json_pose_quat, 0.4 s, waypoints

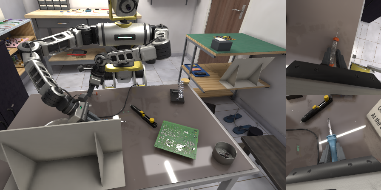R 510 -162 738, 5 70 -71, 100 -7 0, 19. L 274 -217 746, 1 -43 -90, -100 -2 0, 17. Base. Camera 1039 -83 1242, -81 17 -57, 19 98 3
{"right": {"position": [0.510, -0.162, 0.738], "rotation": [0.258, -0.678, -0.630, -0.277], "gripper": 0.019}, "left": {"position": [0.274, -0.217, 0.746], "rotation": [0.153, 0.697, -0.682, 0.158], "gripper": 0.017}, "base": [0.000, 0.000, 0.000]}

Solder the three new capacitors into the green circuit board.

{"right": {"position": [0.510, -0.162, 0.737], "rotation": [0.261, -0.677, -0.629, -0.278], "gripper": 0.000}, "left": {"position": [0.290, -0.180, 0.791], "rotation": [0.148, 0.717, -0.661, 0.163], "gripper": 0.000}}
